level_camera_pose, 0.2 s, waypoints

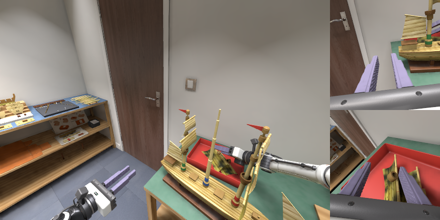R 333 529 604, -41 42 81, 82 57 11, 66. L -159 482 407, 56 9 83, 83 0 -56, 30. Base. Camera 624, 0 40 92, 100 0 0
R583632401459542581582557511066 L460621352556509583583500444030 B500500500

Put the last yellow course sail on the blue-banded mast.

R583632401460542581582557511068
